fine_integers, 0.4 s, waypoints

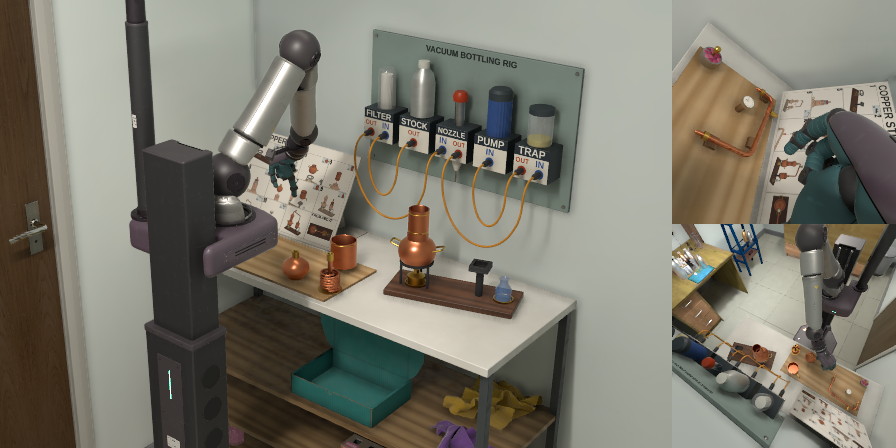R 463 171 243, 16 -2 -99, 20 98 1, 49, tips 15 3 124, 15 90 125, 6 44 74, -10 40 66, -21 39 60. Base. Camera -1631 -1690 1354, 72 57 -40, 63 -78 1
46270,17050,24267,2961,29617,-58,4889,1485,300,12394,1452,9002,12520,640,4377,7384,-1009,3971,6564,-2119,3924,5979,0,0,0

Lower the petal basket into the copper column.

41321,32887,19999,338,30697,289,4907,1445,258,12398,1450,8998,12521,619,4388,7348,-1015,3979,6516,-2083,3927,5984,-10,11,0
